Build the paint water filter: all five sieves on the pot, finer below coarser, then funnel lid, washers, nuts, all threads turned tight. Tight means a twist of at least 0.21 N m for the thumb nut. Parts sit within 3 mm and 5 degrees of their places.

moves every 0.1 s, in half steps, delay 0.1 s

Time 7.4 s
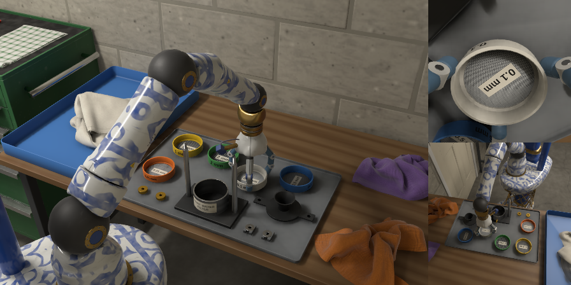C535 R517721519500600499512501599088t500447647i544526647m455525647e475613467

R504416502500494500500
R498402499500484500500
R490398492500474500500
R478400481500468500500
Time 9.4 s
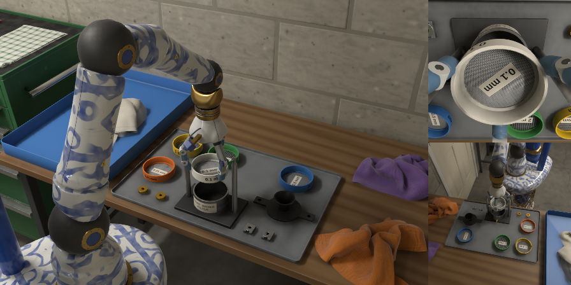C535 R490696496499600499447500585088t500447647i545525647m456525647e452587440

R502544501
R500522500
hold
hold
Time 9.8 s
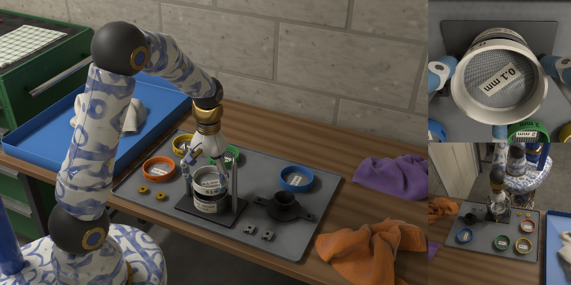C535 R490704496499600500447500585088t500447647i545525647m456525647e456589444

Ri485493498m512492498
R500500500
R500510500
R500520500
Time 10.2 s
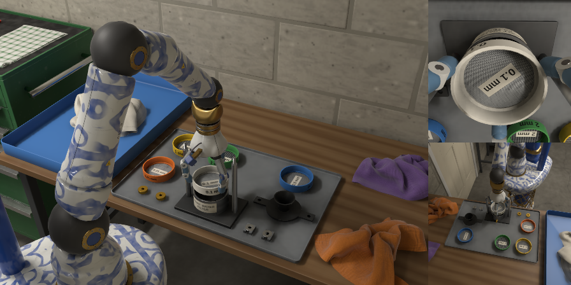C535 R490705496500600500447500585088t500447647i544526647m455525647e456589444

R501522503
R500518500
R500512500i487492499m514493499
R500506500t500508500i490494499m510495499
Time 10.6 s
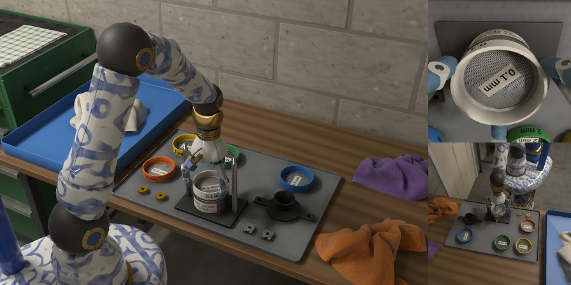C535 R490709496500600500447500585088t500447647i544526647m455525647e458590446

R500504500t500503500i496498500m503498500
Rt500499500i500501500m499500500
R500502500t500499500i501501500m498500500
Rt500498500i501501500m498501500
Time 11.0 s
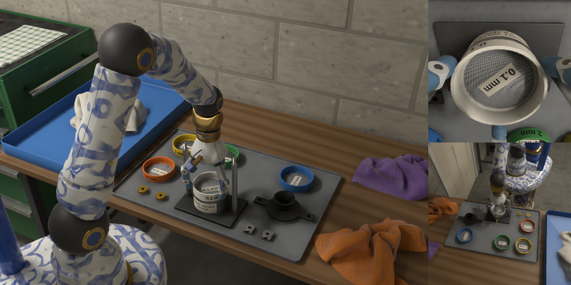C535 R490710496500600500447500585091t500445647i546527647m454526647e458591446

Rt500498500i502501500m498501500
Rt500495500i505503500m495503500
Rt500492500i508505500m492505500
R500496500t500494500
R500476500i504502500
R500450500
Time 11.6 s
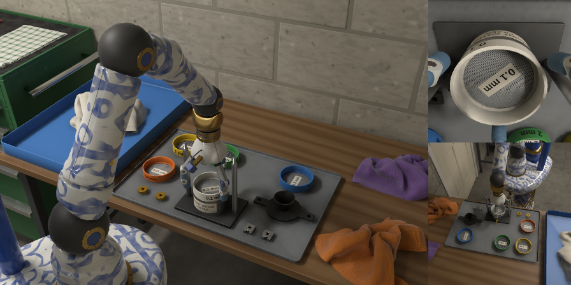C535 R490710496500600500447500585107t500437647i553531647m447530647e458591446

R498420499m500501500
R498400499
R498388499
R498386499
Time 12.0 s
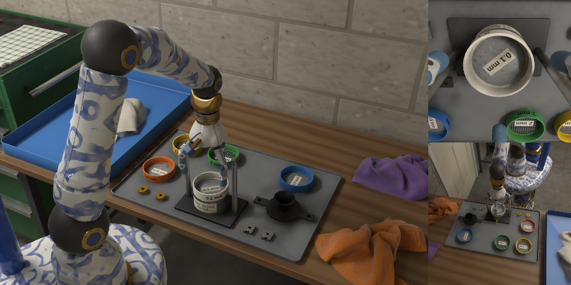C535 R490694496500600500447500585110t500437647i554531647m446531647e452586440

R493394505
R482408515500498500500
R461438538500494500500
R439468557497492501500
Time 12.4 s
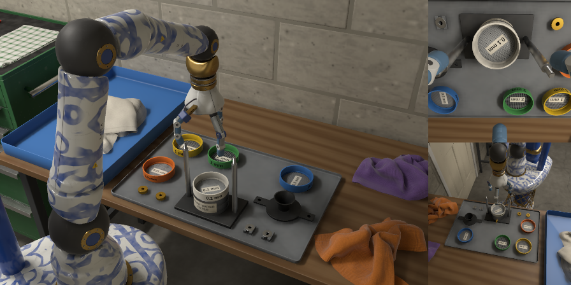C535 R488672498500600500447500585110t500437647i554531647m446531647e444583434

R424490572497490501500
R418498578500488500500
R415506579502488501500
R418516578502488501500
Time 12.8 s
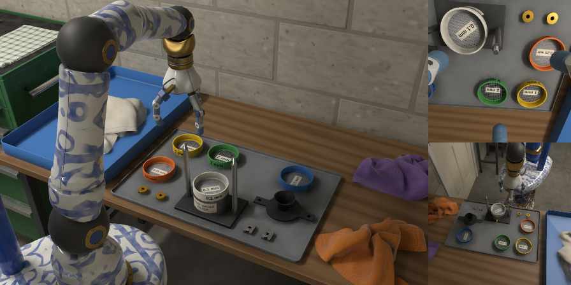C535 R473668512501600499441501581110t500437647i554531647m446531647e444585439

R424536572501490503500
R434558562502490501500
R450582550502490501500
R464598537500490500500
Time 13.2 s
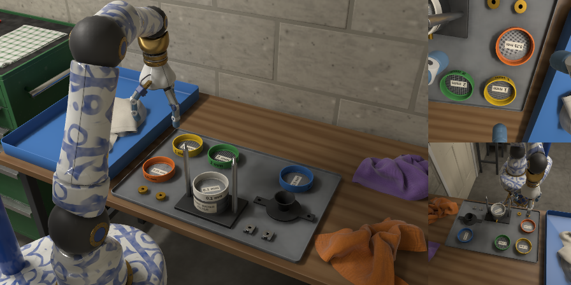C535 R457675527500600499435501576110t500437647i554531647m446531647e446589451

R479608521e504528550
R490612510
R498606504
R502598501
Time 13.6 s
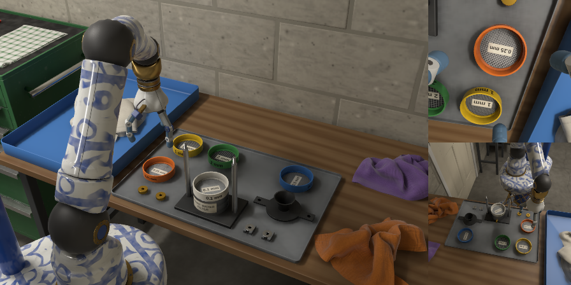C535 R451697533500600498431501573110t500437647i554531647m446531647e448595462

R503576499
R501548498
R501524498
hold
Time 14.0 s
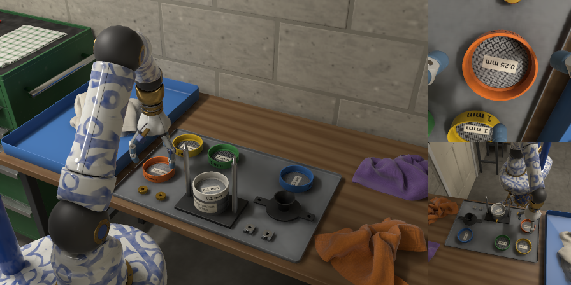C535 R452714533500600499431501573110t500437647i554531647m446531647e450601469

hold
hold
hold
R499514497
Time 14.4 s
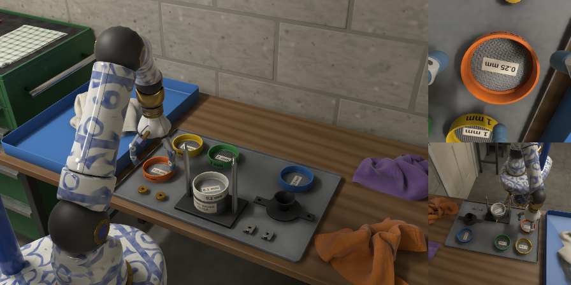C535 R452715533500600499431501573110t500437647i554531647m446531647e450601470

R497530496
R498534499
R500526500t500503500i498499500m502499500
R500520500t500509500i493496500m507496500
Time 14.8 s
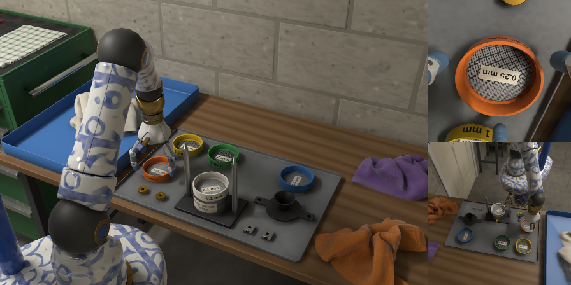C535 R451721532500600499431501573110t500437647i554531647m446531647e451603472

R500514500t500512500i490494500m510494500
Ri491495500m509495500
Rt500506500i496498500m504498500
Rt500495500m502499500
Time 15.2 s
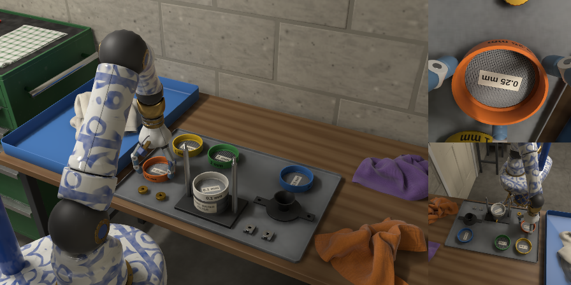C535 R451723532500600499431501573090t500447647i547527647m455526647e451605473

R500500500t500500501i491494499m508495499
R500496500t500507500i484490498m515491498
R501480498t500511499i482490497m518490497
R501460498i483492498m517492498
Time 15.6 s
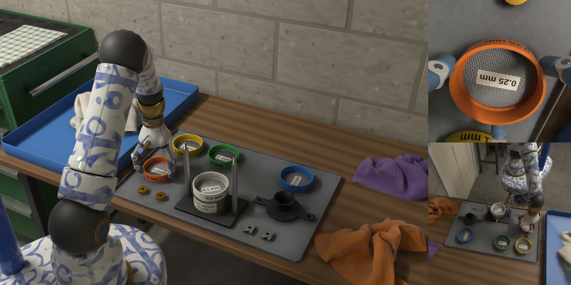C535 R451722532500600499431501573088t500445647i545525646m456524646e451605473

R500434500
R500412500
R498396499
R499390497
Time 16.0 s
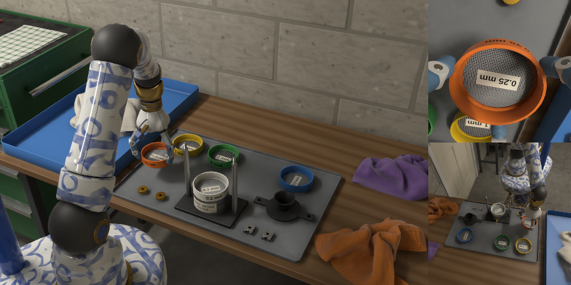C535 R451707532500600499431501573087t500446647i544525646m456524646e450599467

R502390496
R507390492
R516396484499504502500
R528400474499506502500
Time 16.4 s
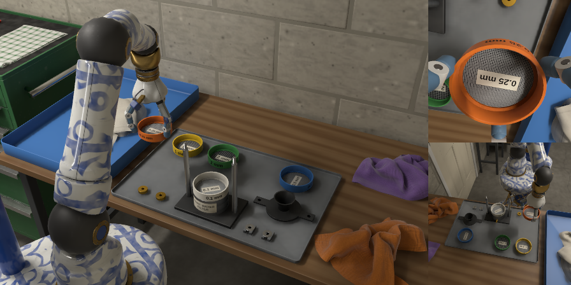C535 R452684531500600500432500573087t500446647i544525646m456524646e446592457

R544414458500510500500
R558428445500512500500
R570454436500512500500
R577474431498510499500
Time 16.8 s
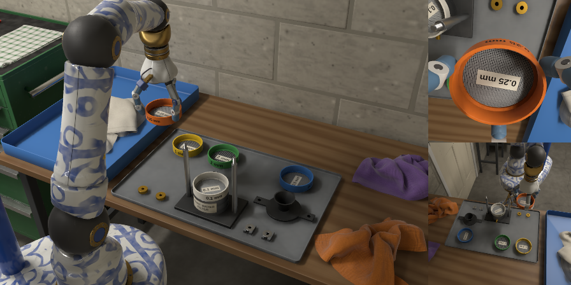C535 R462666522500600500437500578087t500446647i544525646m456524646e444587446

R579488427498510499500
R582496426498512499500
R578504429498512499500
R573512433498510499500
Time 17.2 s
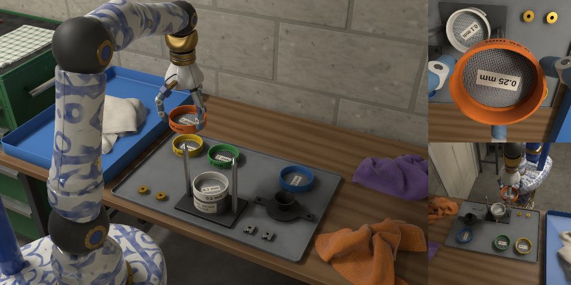C535 R479664506500600500444500583087t500446647i544525646m456524646e443584436

R556534449500508500500
R537560466
R519584486498502499500
R506598497
